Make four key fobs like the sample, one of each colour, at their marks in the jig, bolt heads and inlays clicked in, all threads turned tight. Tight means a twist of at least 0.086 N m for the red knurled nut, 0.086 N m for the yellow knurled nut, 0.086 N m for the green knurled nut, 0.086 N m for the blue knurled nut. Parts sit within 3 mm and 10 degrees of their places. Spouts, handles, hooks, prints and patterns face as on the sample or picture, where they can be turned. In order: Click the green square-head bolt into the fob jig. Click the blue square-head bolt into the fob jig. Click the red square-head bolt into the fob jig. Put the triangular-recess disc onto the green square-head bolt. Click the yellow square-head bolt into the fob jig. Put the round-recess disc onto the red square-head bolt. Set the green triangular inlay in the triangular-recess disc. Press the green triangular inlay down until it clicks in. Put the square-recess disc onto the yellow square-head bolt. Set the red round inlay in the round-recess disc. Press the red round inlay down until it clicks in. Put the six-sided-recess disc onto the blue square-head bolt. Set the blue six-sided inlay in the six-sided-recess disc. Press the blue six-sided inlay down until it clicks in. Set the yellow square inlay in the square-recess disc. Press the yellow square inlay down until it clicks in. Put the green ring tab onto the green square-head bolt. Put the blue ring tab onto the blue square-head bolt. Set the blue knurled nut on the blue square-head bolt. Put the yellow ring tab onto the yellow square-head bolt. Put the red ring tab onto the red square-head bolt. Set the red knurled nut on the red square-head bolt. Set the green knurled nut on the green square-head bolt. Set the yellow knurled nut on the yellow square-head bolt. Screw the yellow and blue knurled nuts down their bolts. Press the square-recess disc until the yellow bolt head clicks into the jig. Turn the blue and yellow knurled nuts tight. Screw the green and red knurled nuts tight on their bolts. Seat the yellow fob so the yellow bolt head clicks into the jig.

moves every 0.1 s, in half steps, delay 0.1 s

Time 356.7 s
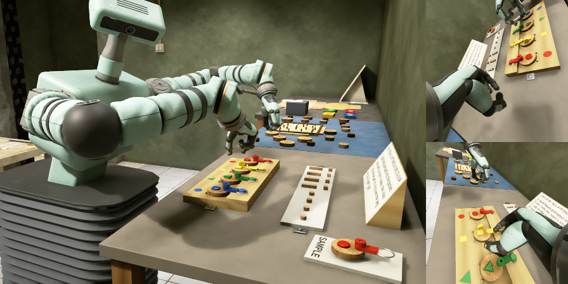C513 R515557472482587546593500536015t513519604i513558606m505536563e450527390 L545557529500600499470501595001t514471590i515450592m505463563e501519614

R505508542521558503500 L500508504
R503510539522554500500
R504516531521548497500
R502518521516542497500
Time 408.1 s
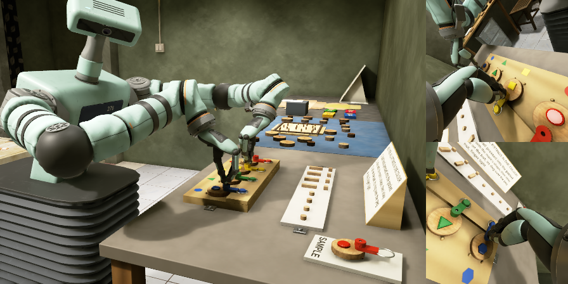C513 R506565441500600500588500453000t512536604i520541605m505541605e435537399 L523565481500600500560500580000t512464604i520459605m506458605e509531563

R496498502500440500500 L495498503500440500500
R498502501501416502500e464554486 L498502501500416500500
R498502496500402500500 L498502501500402500500
R500502496500396500500t501505498i499498499m500498499 L496500500498398501500
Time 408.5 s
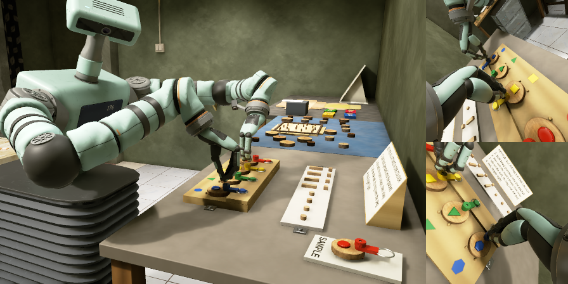C513 R506564442500600500600500491000t512536604i520541605m505541605e430543396 L522564481501600501524499597000t512463604i520459605m506458605e509529572

R500502496500396500500t501503499i499499500m500499500 L496502500498396501500
R501500497500396500500e523528520 L496502502500396500500t501496499i499502499m500501499
R500502500499396498500 L497500499500398500500t501497499i499501500
R501502502499408498500 L499498498497408499500m499501500
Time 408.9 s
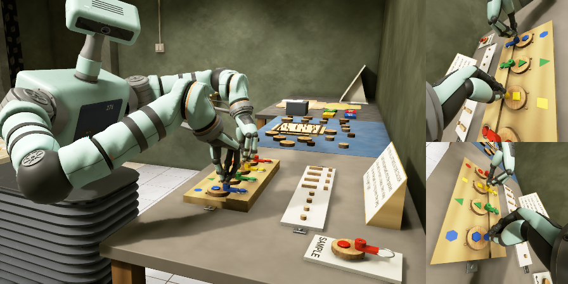C513 R506564441499600500577500564000t513536604i520542605m505542605e429549397 L521564481500600501449499586000t512463604i520459605m506458605e507518575

R501500502499426498500 L499498498499424498500
R499504503500456500500 L498506501500456500500i500502499m499501500
R498512501 L498512501500484500500t501497499
R499518503 L499518503m500501499
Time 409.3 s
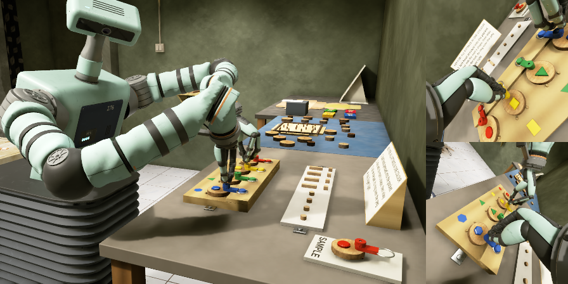C513 R506565440500600501532499595000t513535604i520542605m505542605e436549402 L521565480500600500412500547000t512464604i520458605m505457605e507511567

R499518503 L500518500
R499522503 L500522500t501494498i500501500m500501500
R500526500498504501500t501508497i500498499m500498499 L500526500501506502500t502491497i499502499m500503499
R501526497498526501500t502510497m500498499 L501528502502526504500t502490497
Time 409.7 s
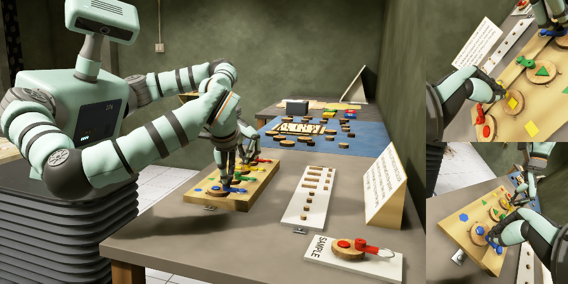C513 R506566441501600501532499595000t512534605i519539604m505540604e436550402 L522566480501600499411502546000t512464605i520460605m505458604e507512566

R501526497499550503500 L501528502504550503500
R501526497499570503500e464526480 L501528502504568503500i499503499
R499526498499580503500e461522479 L501528502504580503500
R498526496501584502500e465510479 L501528502504586503500
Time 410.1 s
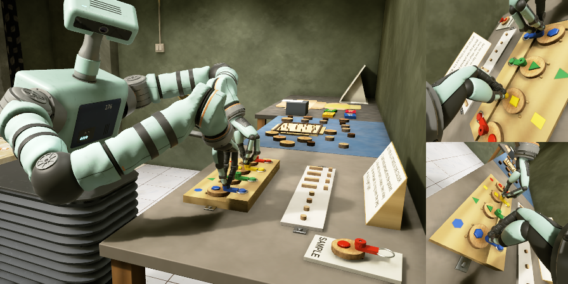C513 R506566442501600500567499574000t511533605i519538604m505540604e430552398 L522566480501600499436502577000t512464605i519460605m505458604e508518574

R498526496501586502500e474502484 L501528502504588503500
R496526497501586502500e488496490 L500528500503586501500
R496526497501586502500m500497499e501492497 L500528500503586501500
R496526497502586504500 L500526500503586501500
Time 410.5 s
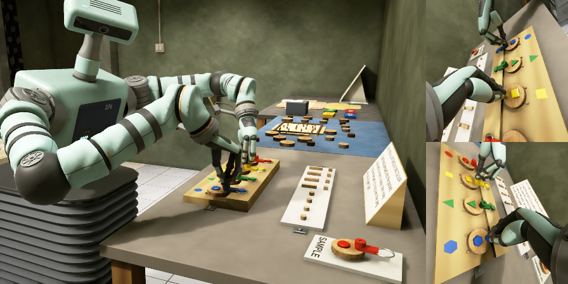C513 R506566442501600499598499520000t511534605i519539604m505540604e428549396 L522566481500600499496501600000t511464605i519462604m505459604e508526574

R497526499501584502500i499499500 L500526500502586499500
R497526499501576502500 L500526500502576499500
R497526499501562502500 L499526498503562501500
R498526496501536502500m500498499 L499526498503538501500
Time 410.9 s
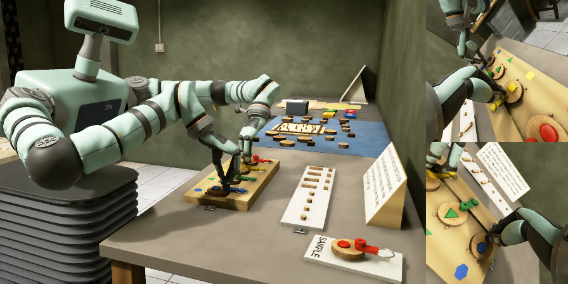C513 R506566442501600500592499462000t512535605i519539605m505540604e434542399 L522566481501600499552500586000t511465605i519463604m505459604e509531564

R496526497501514502500t501507497 Lt503489496
R496526497
Rt502508497
Rt502509497m500497499 L500524500
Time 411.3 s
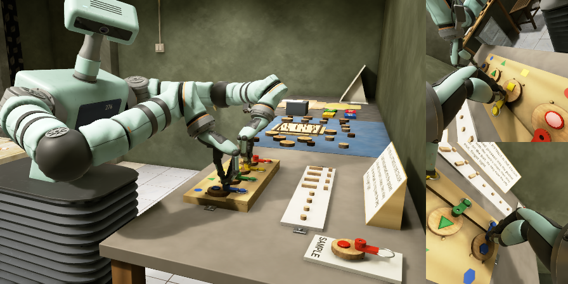C513 R506566442502600500588498452000t512535604i519539605m505541604e435541400 L522566481501600500560500580000t511466605i519463604m505460603e509531562

R498518496 L502518499
R496510497 L503510501
R496502497 L503500501
R495492498 L500492500
R494488501 L498488501t502492498i500501500
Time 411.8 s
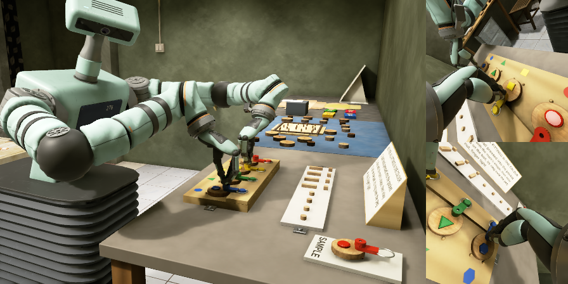C513 R506566442501600500588499452000t512535604i519540605m506541604e435540399 L523566481500600500561500580000t511464604i519461604m505459604e509531563

R495488503500494500500 L495488503497496499500t502490497i499503499
R495492503500470500500 L493492503498470501500t501494498i499501499m500502499
R496496500500440500500 L495498503500440500500t501495499m500501500
R497502499500416500500e465556488 L498500501500416500500
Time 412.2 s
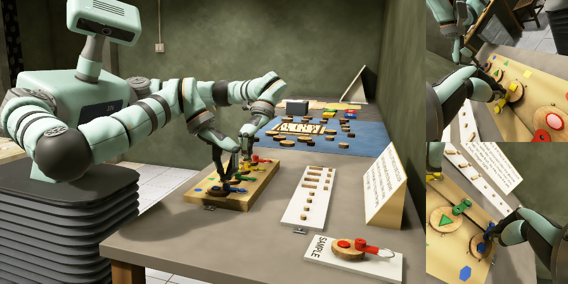C513 R506564441500600500592500461000t513536604i519541605m506541605e434540398 L522564481500600500553500585000t512463604i520460605m505458605e509529566

R499502498500402500500 L498502501500402500500
R500502496500398500500t501505498i500498499m499498499 L496502502500398500500t502496498i500499500
R500502496500396500500t501504499i500499500m499499500e503534512 L496500500498396501500t502497499
R499502498500396500500 L496500500498396501500t501498499m501501500
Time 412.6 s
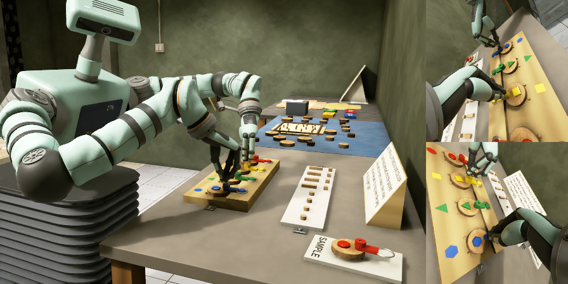C513 R506564441500600500592500539000t513535604i520541605m505541605e428550397 L522564481500600501476499597000t511464605i519460605m505457605e507518576

R500502500499398498500t501504499 L497500499498398501500t501497499i501499500
R502500499499408498500m500499499 L499498498499408498500t501497499i501498501m500501500e494458447
R500500500499426498500 L499500498499424498500t501497499
R499504503500456500500 L498506501500456500500
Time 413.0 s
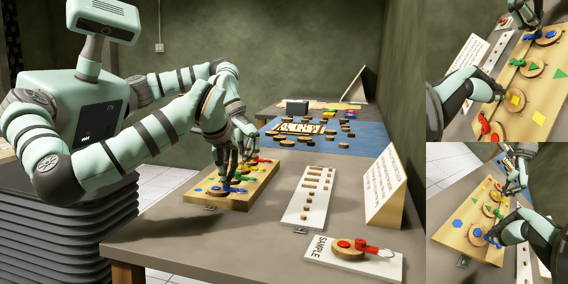C513 R506564440500600500549500587000t513536604i520542605m505541605e433551400 L521564481500600500422500563000t512465605i520460605m506457606e506510570

R499512503 L498512501
R499518503 L501516502t500497499m500501499
R499518503 L502518499i500501499
R501522502 L502524499
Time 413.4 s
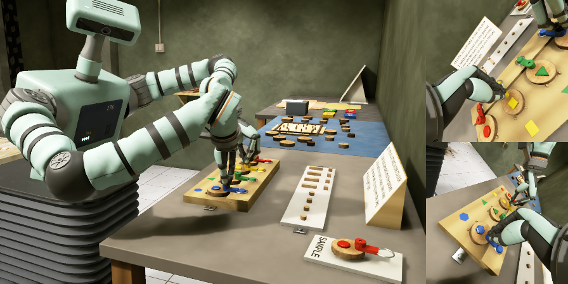C513 R506566441500600501531499595000t513535604i520541605m505541605e436550403 L522566480500600500411501546000t512464605i520458605m505458605e506508566

R502526499498504501500t501508497i500498499m500497499 L503528501503504501500t501495498i500501499m500501499
R501526497498526501500t502511496i500498499m500496499 L503528501504524503500t502489497i499503499m500504499
R501526497499550503500e473530486 L503528501504550503500i498505499
R501526497499568503500e464530482 L503528501504570503500
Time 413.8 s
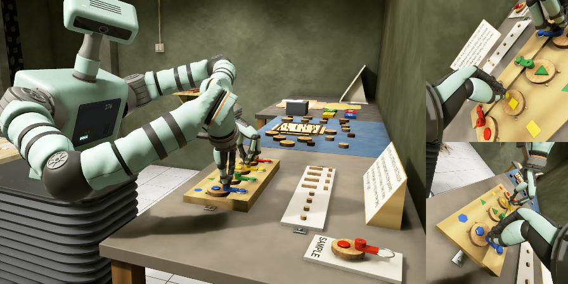C513 R506566441502600501539499592000t511534605i519538604m505540604e435552402 L522566480501600499415502553000t512465605i520460604m505458604e506510567

R500526496499580503500e461522479 L503528501504580503500
R500526496499586503500e465512479 L504528503504584503500m500502499
R500526496501588502500e474504484 L504528503503586501500
R499526494501586502500e486498489 L504528500503586501500
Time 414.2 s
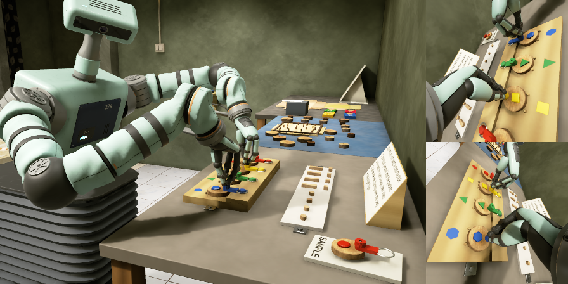C513 R506566442501600499583499556000t511534605i519538604m505540604e429553398 L522566480501600500457501590000t512465605i519461605m505460604e507517574

R498526496501586502500e500492496 L504528500503586501500
R498526496501586502500e512486503 L504526500501586502500
R498526496501584502500 L504526500503586501500
R498526496501576502500 L504526498502576499500t502488496
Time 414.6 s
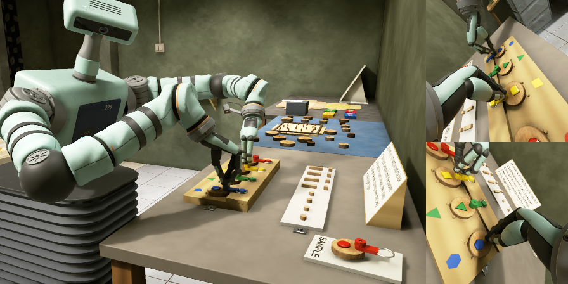C513 R506566442501600500599499488000t512534604i520538604m505540604e431547398 L522566481500600499527501596000t512465605i519461604m505460604e509527569

R498526496501562502500 L504526498500562500500
R498526496501536502500t502510497 L504526498500536500500
L503526496502514499500
hold
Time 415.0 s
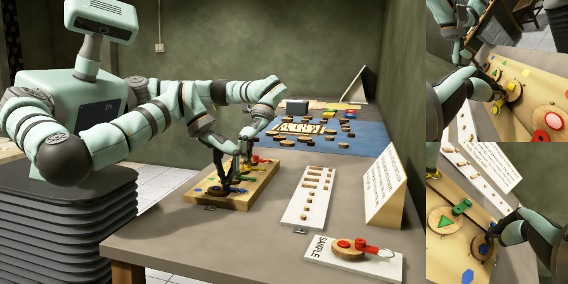C513 R507566442502600499588498453000t512534604i520538604m505540604e435543400 L522566481500600499560501580000t512465605i519462604m505460604e509530563

hold
R496518497 L504518498
R496510497 L503510501
R495502498501502502500 L501500502
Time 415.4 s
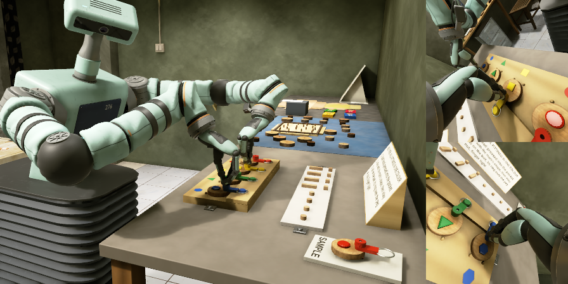C513 R506566442501600499588499453000t512535605i520539604m505540604e436543400 L522566481501600499561500579000t512465605i519462604m505460604e509529562

R494492501 L499492503
R494488501t501508498i499499500m500498499 L498488501500500500500
R494486501500496500500t501509497i498497499m499496498 L496488500500496500500t501498499i500499500m499500500
R494492501500470500500t500506498i499498499m500499499 L493492503500470500500
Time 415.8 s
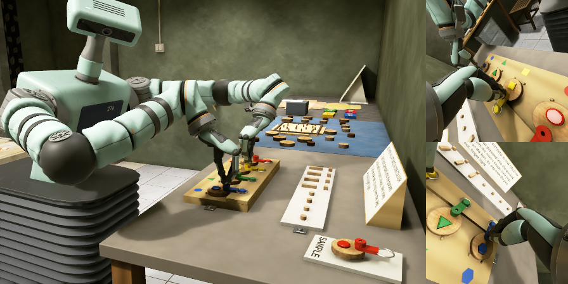C513 R506565441500600500588500452000t513536605i520541605m505540605e436541400 L523565480500600500561500579000t512463605i520460605m506458605e509528563

R496498502500440500500t500504498i499499499 L495498504500440500500t501496499m500501500
R498500501500416500500t501505498i499498499e466556490 L497500504500416500500t501493498i499503499m500503499e497472553
R499502498500402500500t501508497i499497499m499497498 L496502502500402500500t501492497
R498502496500396500500t501510497i499496499m499496498 L496500500498398501500t501494498i499503499
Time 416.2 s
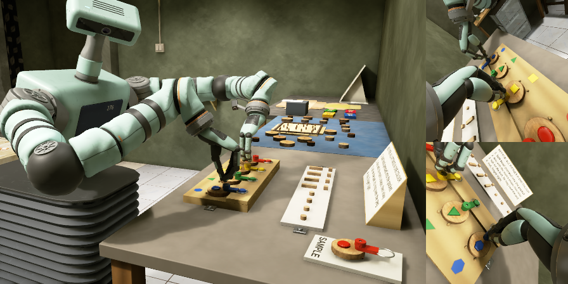C513 R506564441500600500600500501000t513536604i520542605m506541605e429549397 L522564481501600501515499599000t512463605i520458605m505458605e508521575

R500502496500396500500e503534512 L496500500498396501500t501495498i499502499m500502499
R501500497499396498500t500503499i499498499m500499500 L497500499500396500500t500498499i500501499m500501499
R502502499499398498500t500502500i499499500 L499500498499398498500
R500500500500408500500t501501499i500500499m500499500 L499498498499408498500t501496499
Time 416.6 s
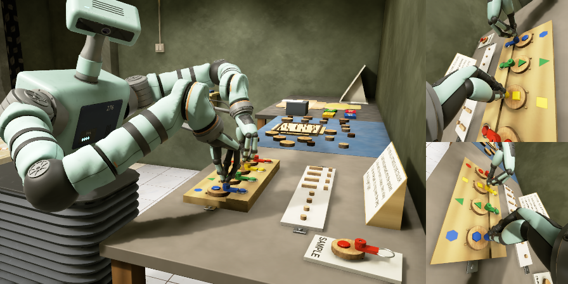C513 R506564440500600500570500571000t512536605i520541605m505542605e432553400 L521564481500600501441499581000t512464605i520458605m505458605e506508572

R498500501500424500500t501502499m500499500 L497500499499424498500t501495498i499502499m500502499
R499506503499456498500i501501500m500500499 L498506501499456498500
R499514503t501504498i500501500m500499499 L500512500500484500500i499502500
R499518503 L502520499
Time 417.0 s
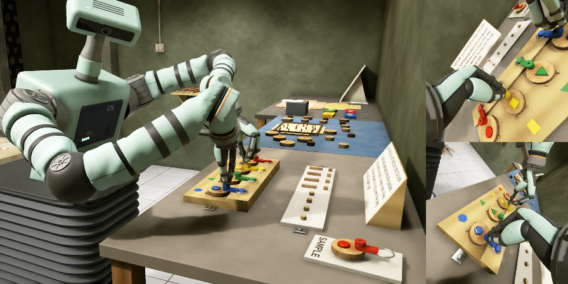C513 R506565440501600501532499595000t512535605i520540605m505541605e437551403 L521565481501600500412501548000t513463604i520458605m505458605e504504566

R501520502t501505499i500501500 L502524499t501496499
R500526500t501509497i500499499m500498499 L503530501t501494498i500502499
R502530499t502511496i500499499m500498499 L504536500t501491497i499502499m500503499
R504532498t502511497 Li499502499
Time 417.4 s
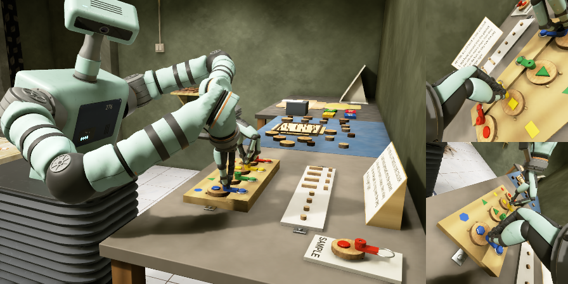C513 R506566441502600500532499595000t511534605i519538604m505540604e437552404 L522566480502600499411502546000t512465605i520461605m505459604e505506564

Ri500498500m500496500 L503536501t502488497i499503499m500503499
hold
Li499503499
R502532495499504503500 L503536501504504503500t502488496
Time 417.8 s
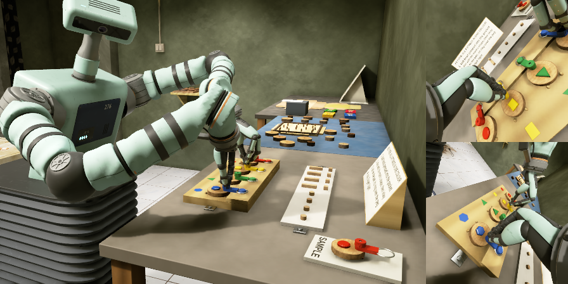C513 R506566441502600501532499595000t511533605i519537604m505538604e437553404 L522566480502600498411502546000t512465605i519461604m505460604e505506564

R504532494499522503500e486526498 L503536501504522503500
R503532492500542504500e474530493 L504536503504542503500
R503532492500558504500e465530483 L504536503504558503500
R503532492500568504500 L505536502504568503500
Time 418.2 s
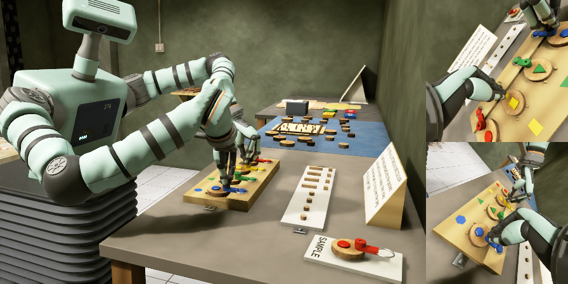C513 R506566441502600500546499589000t511533605i519537604m505538604e435554403 L522566480502600498420502560000t512465605i519461604m505460604e506508568

R503532492499572503500 L504536500504572503500
R501532493501572502500t502512496 L504536500505572502500
R501534493502574504500e477512489 L506538499505572502500
R501534493502574504500e486508494 L506538499504572503500
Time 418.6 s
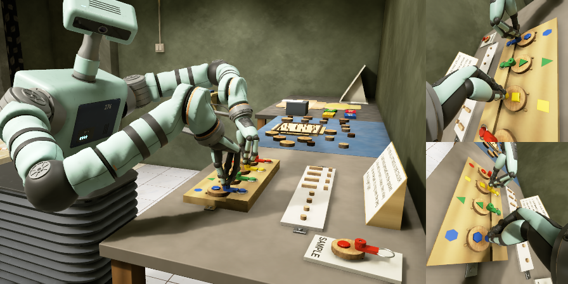C513 R506566442502600500584499554000t511534605i519537604m505539604e429555399 L522566480501600499461502592000t512465605i519462604m505460604e507514574

R501534493502574504500e494502496 L506538499503572501500
R501534493502574504500e503496501 L506538499503574501500
R501534493501572502500e512492506 L506538499503574501500
R499534494501572502500e518490509 L507538497503572501500
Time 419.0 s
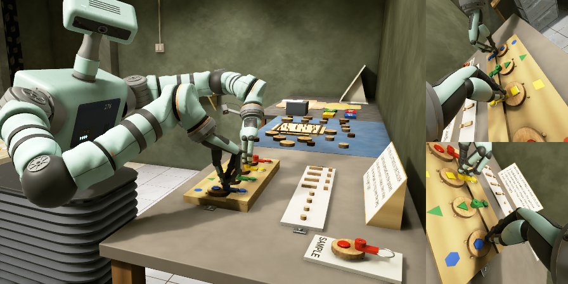C513 R507566441501600499600499502000t512534605i520537604m505540604e430552399 L522566480500600499514501599000t512465605i519462604m505460604e508523572

R499534494502564504500e521490512 L507538497503564501500
R501534493504552503500 L507538497502552499500
R501532493503532501500 L507538497502530499500
L507538497503512501500
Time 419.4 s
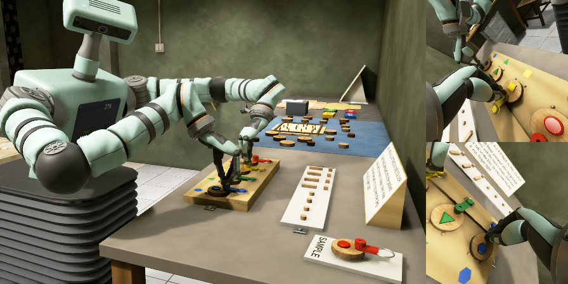C513 R507566441501600499590498457000t511534605i519537603m506540604e435547401 L522566480500600499557501582000t512465605i519462604m505460604e509528563

R500532496
hold
L505536497
R498526496502502504500 L505528497
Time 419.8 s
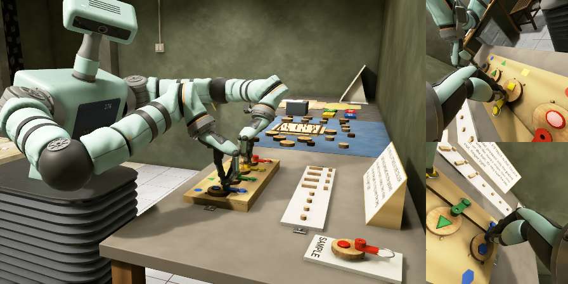C513 R507566441502600499588498453000t511534605i519537604m506540604e436546401 L522566480500600499561501579000t512465605i519462604m505460604e508528562

R497520499 L504520498
R496512500 L503512501
R494504501 L501504502502500499500
R494498501 L499498503
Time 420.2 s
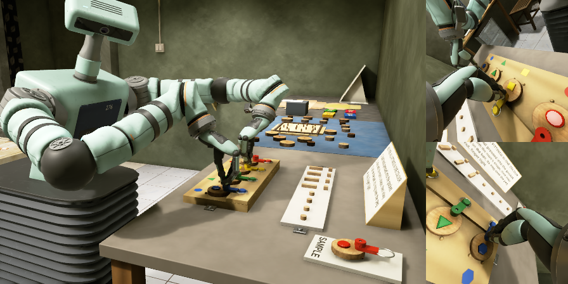C513 R506566441500600499588499452000t512535605i520539604m506540605e436545401 L523566481500600500561500579000t512464605i519461605m506459604e509527563

R495492503 L496492502t501497499i500498501m500500501
R493492503m499496498 L496492502i500499500
Rt501504499i499501500m500500499
Lt500497499m500500499
